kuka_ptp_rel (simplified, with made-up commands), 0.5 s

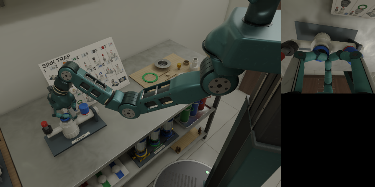R joints -5 51 78 16 -95 158, 638 70 122, -6 -4 -100, -84 -54 7, 5, tips 0 -11 136, 10 6 135, -9 5 135. Torso joints 576. Base. Camera 171 529 783, 21 -70 -68, -96 -27 -2

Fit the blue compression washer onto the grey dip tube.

PTP_REL {A1 0.06, A2 -0.24, A3 0.49, A4 0.04, A5 -0.25, A6 0.03}
GRIP(0.0)
